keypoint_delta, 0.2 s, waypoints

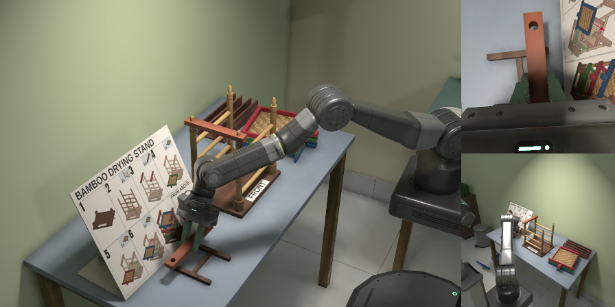R -123 1194 1259, -25 88 -40, -85 0 53, 27. Base. Camera 1253, 0 57 82, 100 1 0

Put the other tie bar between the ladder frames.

R512450506466500520515500495 B500500500
